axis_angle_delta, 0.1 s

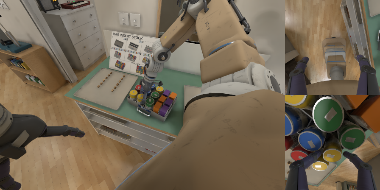R 366 -405 86, 20 18 -96, -70 72 -1, 59, tips 0 -38 146, 0 37 146. L 283 24 310, 0 0 -100, 0 -100 0, 126, tips 0 75 146, 0 -74 147. Base. Head -50 48. Camera 72 -63 609, 43 -51 -75, -77 -64 0

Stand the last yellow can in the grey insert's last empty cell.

right position: 0.1 0.0 0.8; gripper: 6.0; thumb: 0.0 0.0 0.0; index: 0.0 0.0 0.0
left position: 0.0 0.0 0.0
